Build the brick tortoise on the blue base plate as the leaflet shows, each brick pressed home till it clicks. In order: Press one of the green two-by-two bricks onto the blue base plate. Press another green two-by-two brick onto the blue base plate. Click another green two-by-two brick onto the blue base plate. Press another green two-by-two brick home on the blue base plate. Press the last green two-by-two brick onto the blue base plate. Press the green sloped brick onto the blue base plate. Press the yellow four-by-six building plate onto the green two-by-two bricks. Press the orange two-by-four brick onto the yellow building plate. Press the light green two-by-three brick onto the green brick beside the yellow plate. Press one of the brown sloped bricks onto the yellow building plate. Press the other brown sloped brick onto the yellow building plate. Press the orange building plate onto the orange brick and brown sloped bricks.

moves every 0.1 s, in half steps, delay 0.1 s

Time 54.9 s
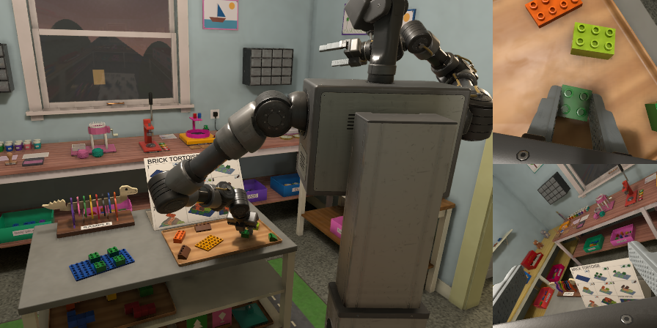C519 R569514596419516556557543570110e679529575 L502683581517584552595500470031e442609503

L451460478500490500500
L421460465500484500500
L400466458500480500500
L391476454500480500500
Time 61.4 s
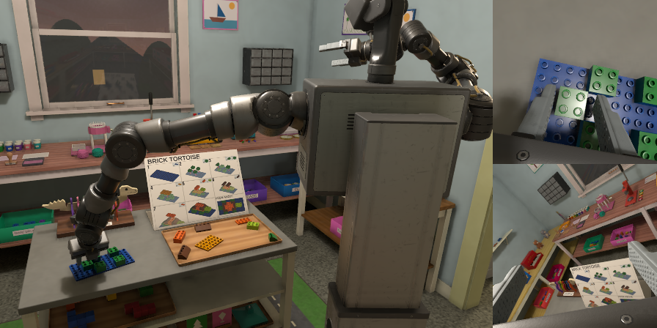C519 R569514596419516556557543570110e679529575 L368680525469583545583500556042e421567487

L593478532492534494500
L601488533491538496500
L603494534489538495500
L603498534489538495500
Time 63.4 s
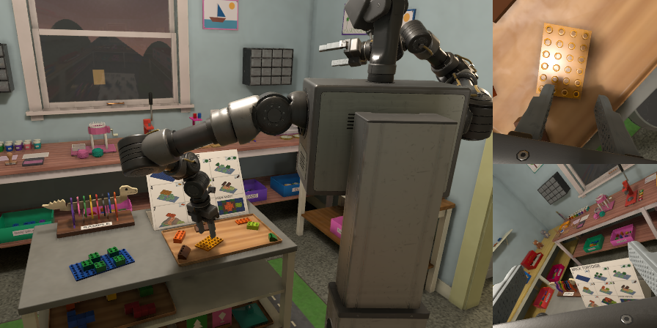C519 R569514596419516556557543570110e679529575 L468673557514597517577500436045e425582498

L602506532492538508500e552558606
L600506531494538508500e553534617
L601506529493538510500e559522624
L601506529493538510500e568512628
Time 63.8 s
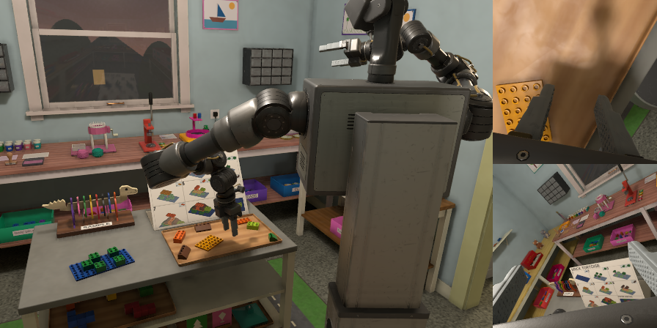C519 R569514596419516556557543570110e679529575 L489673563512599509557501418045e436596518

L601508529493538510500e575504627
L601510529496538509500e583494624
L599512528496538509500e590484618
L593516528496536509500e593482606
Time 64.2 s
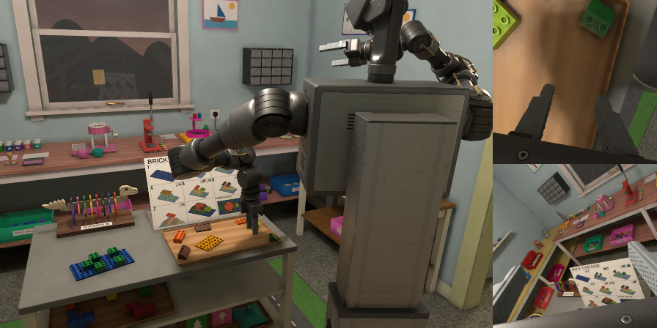C519 R569514596419516556557543570110e679529575 L509675569506600503533501405045e452598543

L579518524499530508500e587480586
L554520515499520506500e565486557
L532518507498512504500e540492533
L514514502e518496514
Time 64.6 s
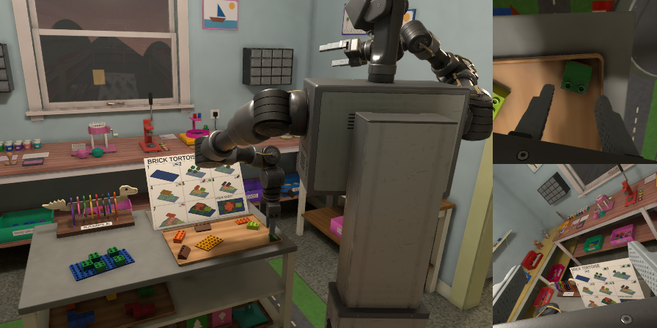C519 R570514596419516556557543570110e679529575 L525678574500600501512501401045e469595560

L504506500500502500500
hold
L500502500
hold
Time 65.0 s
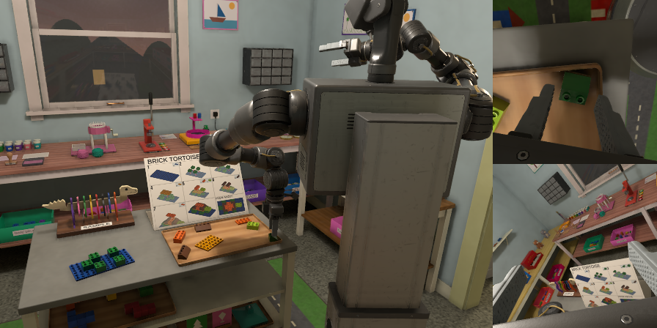C519 R569514596419516556557543570110e679529575 L527679574500600500509500400045e471595562

L500508500
L498518499e498500499
L498528499500502500500e499498502
L499530502e501498503
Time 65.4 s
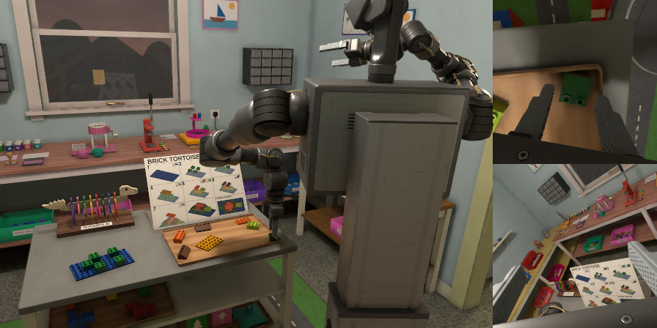C519 R569514596419516556557543570110e679529575 L527680574500600500509500400045e471595561

L500522500e501498503
L500512500e499496502
hold
hold
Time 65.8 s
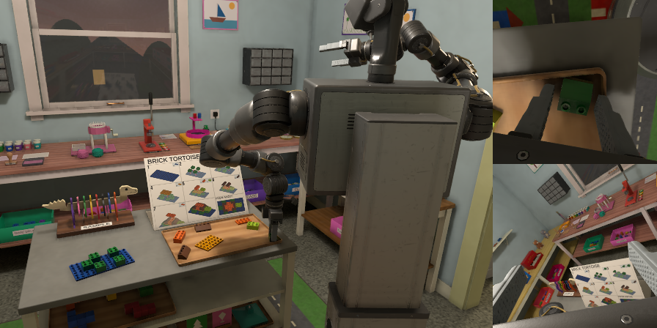C519 R569514596419516556557543570110e679529575 L527685574500600500509500400045e472595562

L500502500500500500460
L500502500500500500460
L500502500500500500460
L500502500500500500469
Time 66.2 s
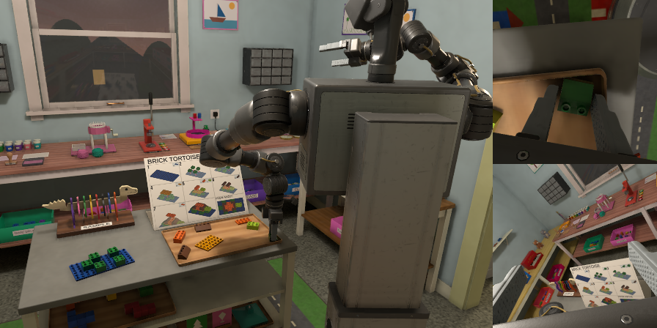C519 R569514596419516556557543570110e679529575 L527685574500600500509500400031e472595562

hold
hold
L500496500
L500484500e495474515
L486468496501498498500e482450521
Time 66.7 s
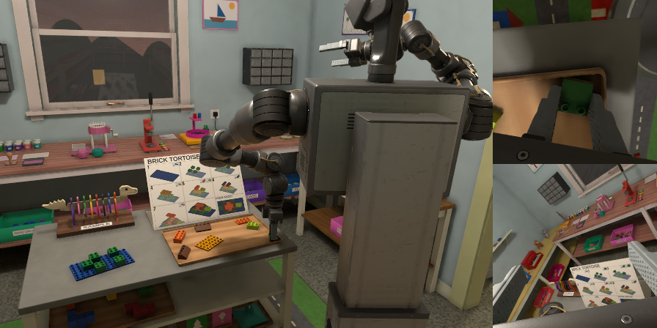C519 R569514596419516556557543570110e679529575 L527683574500600500509500400031e472594563

L460456491500496500500e459434513
L429456482500492500500e433440488
L406466476498488499500
L390478471498486499500
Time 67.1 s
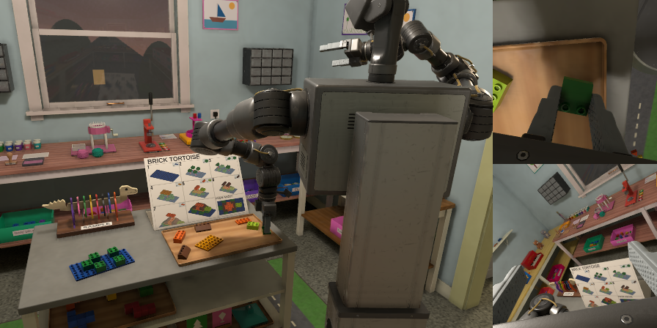C519 R570514596419516556557543570110e679529575 L518675572500600501512501401031e465585563

L383486473500488500500
L386492472500488500500
L388494472500488500500
L388496471500486500500
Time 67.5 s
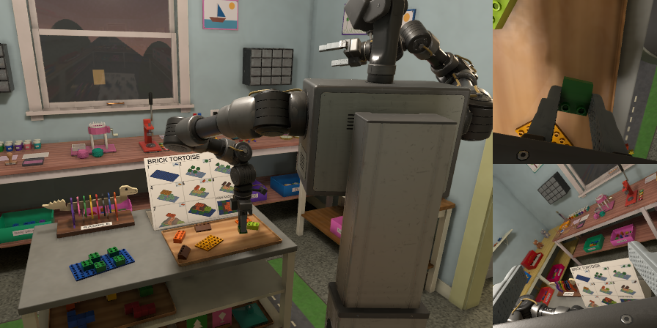C519 R569514596419516556557543570110e679529575 L492672566500600500522500403031e441576545

L386498472500486500500
L384498471500486500500
L386500472500488500500
L384502471500488500500
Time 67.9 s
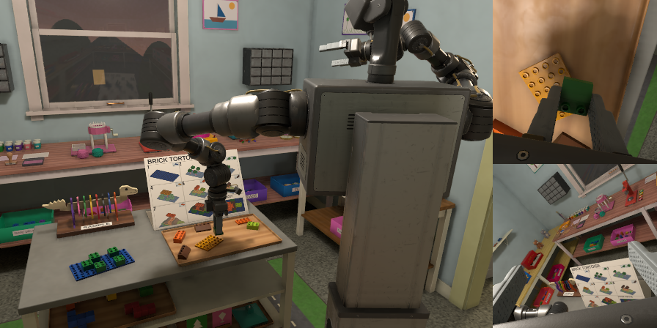C519 R569514596419516556557543570110e679529575 L472671561500600500530500405031e431571532

L383502473500486500500
L386502472501486503500
L388502472501486503500
L388504472500488500500
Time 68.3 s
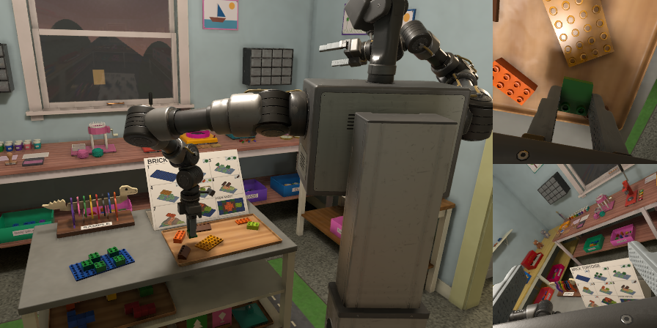C519 R569514596419516556557543570110e679529575 L448671555500600500539500408031e423564516

L386504472500488500500
L386506472500488500500
L384506471500486500500
L386508472500486500500
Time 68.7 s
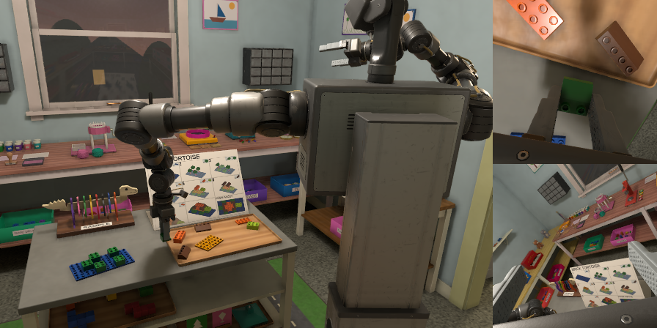C519 R569514596419516556557543570110e679529575 L422672549501600500548500412031e420559506

L386510472499486502500
L391514474499488502500
L401518476500488500500
L425522482502492501500
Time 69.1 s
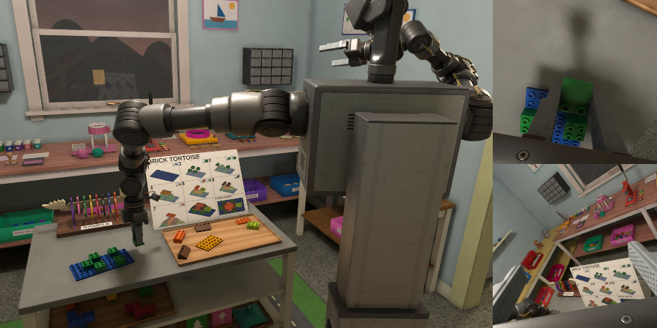C519 R569514596419516556557543570110e679529575 L400674544501600500556499417031e421561506

L451524487501494503500e504512517
L476518494
L494508499
L501504498
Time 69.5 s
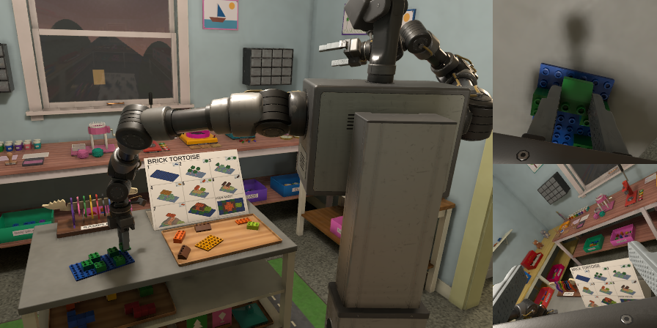C519 R569514596419516556557543570110e679529575 L393677542500600500558500419031e421563508

hold
hold
hold
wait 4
L500516500
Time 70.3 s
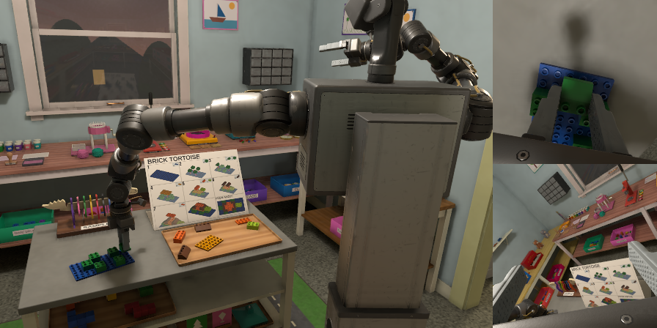C519 R569514596419516556557543570110e679529575 L394677542500600500558500419031e421563508

L500528500
L500528500
L497518501500500500500
L500510500
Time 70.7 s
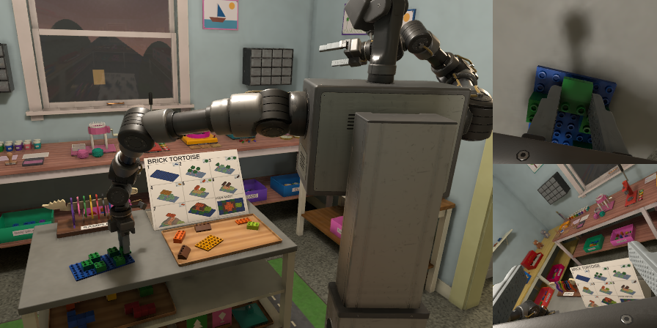C519 R569514596419516556557543570110e679529575 L394681542500600500558500419031e422565510

L501506498
L501506498
L500506500
L499508502
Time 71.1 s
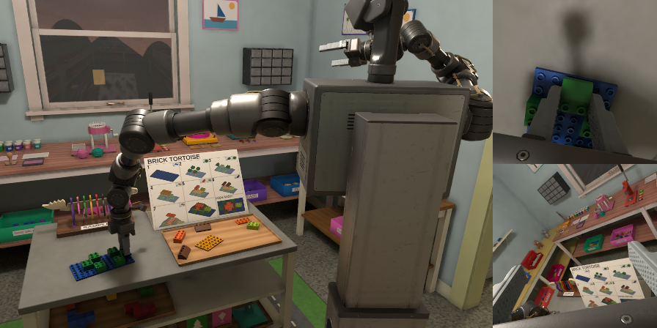C519 R569514596419516556557543570110e679529575 L394683542500600500558500419031e423567511

L500508500
L500512500
L500518500
L500524500499500497500
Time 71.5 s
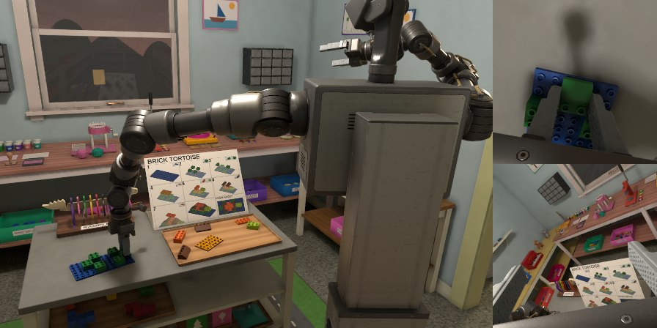C519 R570514596419516556557543570110e679529575 L394683542499600500558500419031e423567511

L500532500
L500536500499502497500
L500540500499502497500
hold
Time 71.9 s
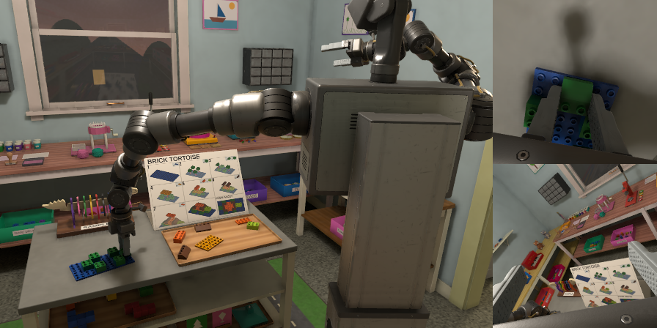C519 R571514595419516556557543570110e679529575 L394683542499600499559500419031e423568513

hold
hold
L497538501
L497534501
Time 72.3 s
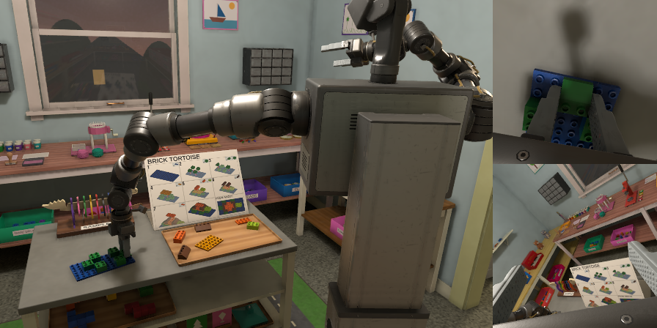C519 R571514596419516556557543570110e679529575 L394684542500600499558499419031e424569513

L497536501
L497538501499502497500
hold
hold
L500522500
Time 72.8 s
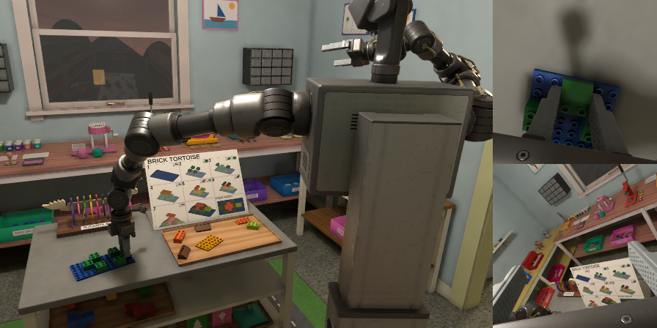C519 R571514595419516556557543570110e679529575 L394684542500600499558499419031e424570514

L500508500500500500511
L500504500
hold
hold
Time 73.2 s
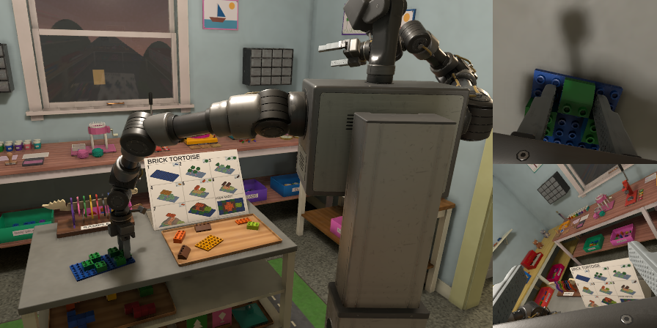C519 R568514596419516556557543570110e679529575 L393685542500600499558499419042e423569512

L503496499
L503488499
L502478501501500498534
L520464509502496495500
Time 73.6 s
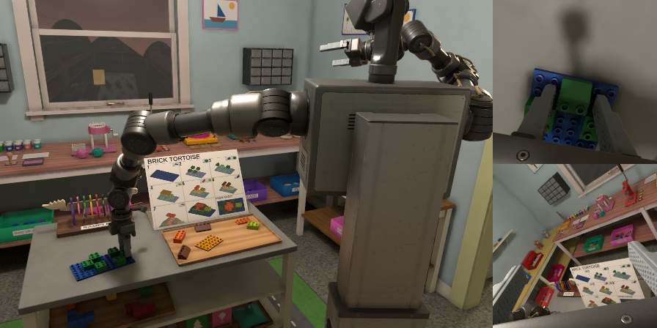C519 R570514596419516556557543570110e679529575 L394683542500600499558499419042e423568512

L546454516506494492500
L578458526510490487500
L601470533514486482500
L611484540517484481500
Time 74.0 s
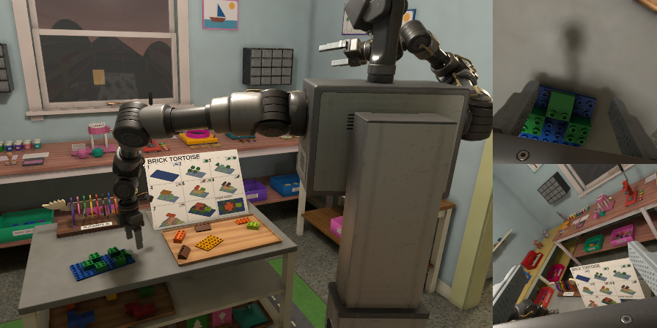C519 R569514596419516556557543570110e679529575 L405675546507600504562499422076e421560506

L613492541518484479500
L614498539520484480500
L614500539520484480500
L616500540520484480500
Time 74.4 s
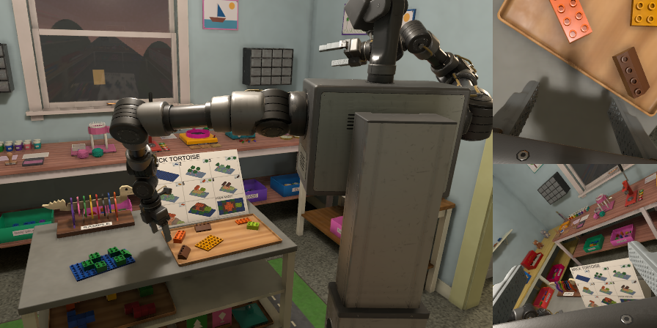C519 R569514596419516556557543570110e679529575 L428672554518597518571500429076e420557502

L614502539521484483500
L616506540521484483500
L610510538521486483500
L601516533520486485500
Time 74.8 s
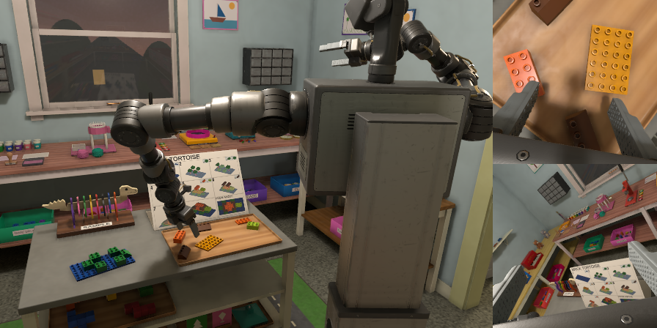C519 R569514596419516556557543570110e679529575 L454673563528589536579500439076e420561503

L586522527516488488500
L559524519512492492500e508526526
L530522511506496496500e506516520
L511514505503498499500
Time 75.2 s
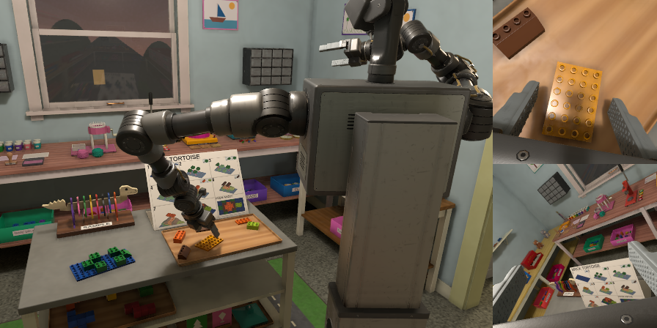C519 R569514596419516556557543570110e679529575 L466677567531584545583500444076e422567508

hold
L500504500
hold
hold
L500510500
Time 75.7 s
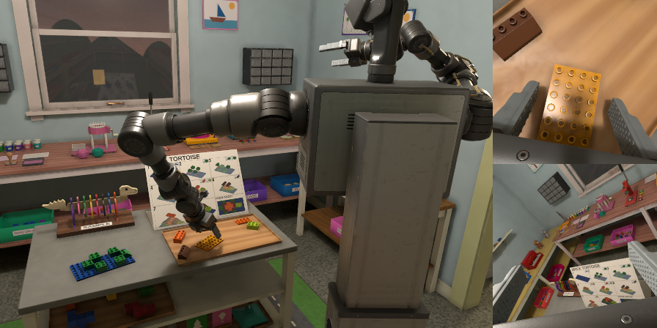C519 R569514596419516556557543570110e679529575 L467678567531584545583500444076e422568509

L501520498
L501530498
L500534500
L500532500
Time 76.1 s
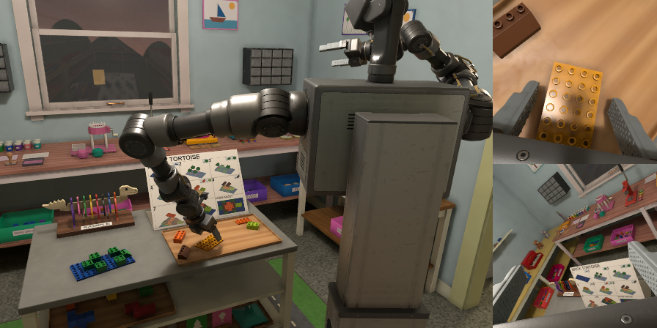C519 R569514596419516556557543570110e679529575 L467681567531584545583500444076e423570510

L500526500
L503516499
hold
hold
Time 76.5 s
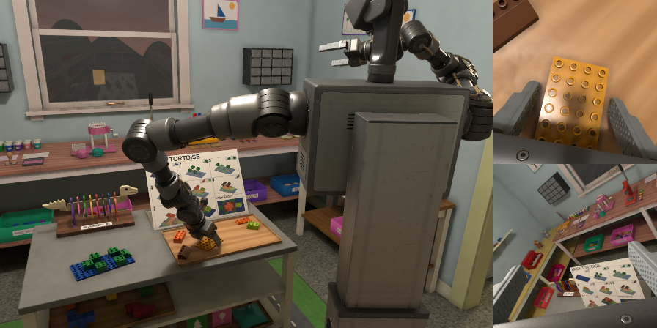C519 R569514596419516556557543570110e679529575 L467686567531584545583500444076e425574512

L500502500502500501460
L500502500500500500460
L500502500500500500460
L499502502500500500460
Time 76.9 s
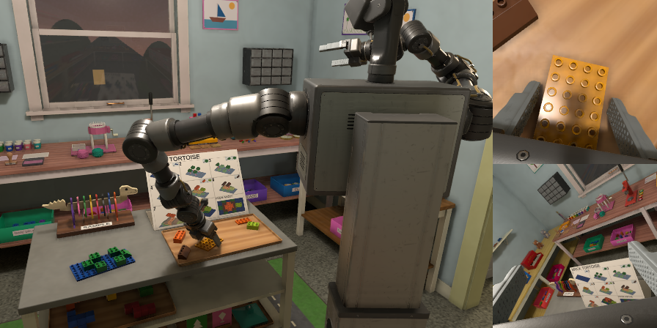C519 R569514596419516556557543570110e679529575 L467686567531584545583500444066e425574512

L498502499500500500490
L500502500500500500490
L500500500500500500490
L498490499
L495476498500496500500
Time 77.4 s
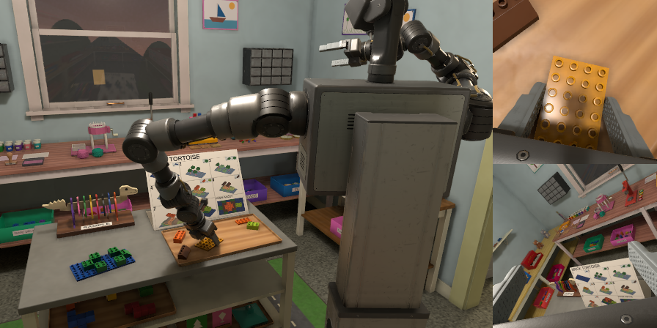C519 R569514596419516556557543570110e679529575 L467686567531584545583500444063e424574512

L483466495500484500500
L472462490500472500500
L458468486501464498500
L454476484501460498500
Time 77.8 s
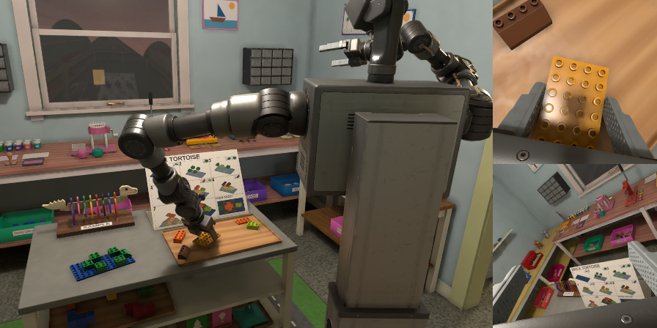C519 R569514596419516556557543570110e679529575 L464679566526584548588500453063e422569508

L454484484500458500500
L454488484500458500500
L453490484500458500500
L453492484500458500500
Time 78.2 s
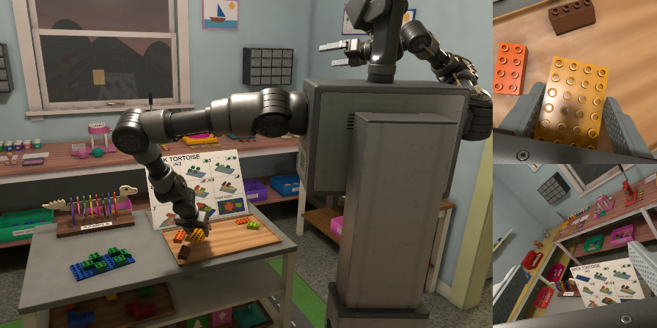C519 R569514596419516556557543570110e679529575 L455675563512584553598500479063e421564503

L453494482502458501500
L453496482500458500500
L453498482500458500500
L454498484500458500500
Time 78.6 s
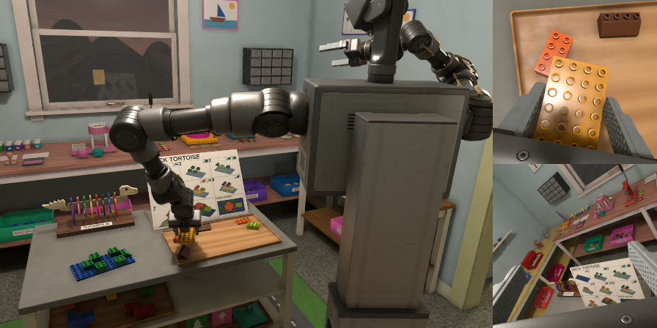C519 R569514596419516556557543570110e679529575 L445673559496584555600499509063e420562500

L453498482499458502500
L453498482499458502500
L453500482500458500500
L453500482500458500500
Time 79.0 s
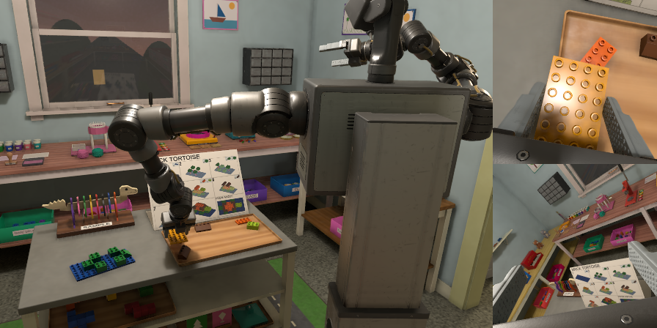C519 R569514596419516556557543570110e679529575 L436672556480584551593500537063e420561499

L453500482500458500500
L453500482500460500500
L453502482500458500500
L454502480500458500500
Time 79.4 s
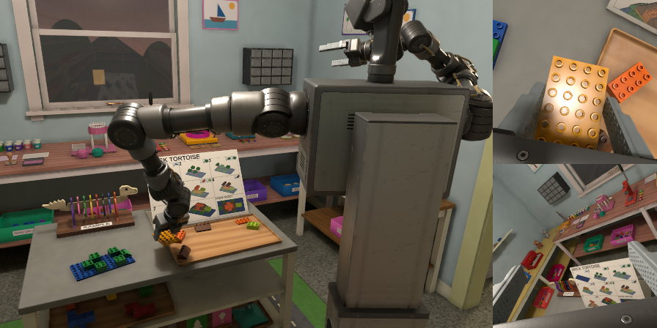C519 R569514596419516556557543570110e679529575 L426672552466584543578499562063e420560499

L456502481500458500500
L456502481498458499500
L456502481498458499500
L456504481500458500500
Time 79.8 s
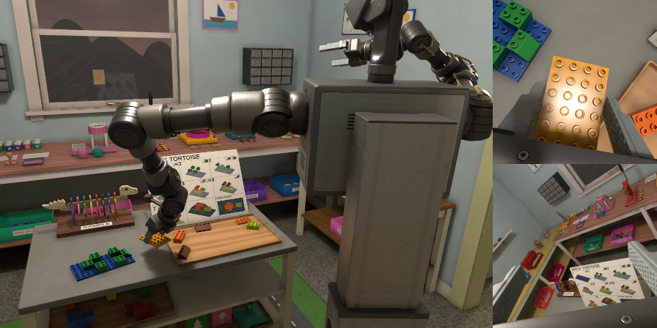C519 R569514596419516556557543570110e679529575 L416672548454584530554499584063e420560500

L454504480499458502500
L454504480499458502500
L454502480500458500500
L456504481500458500500
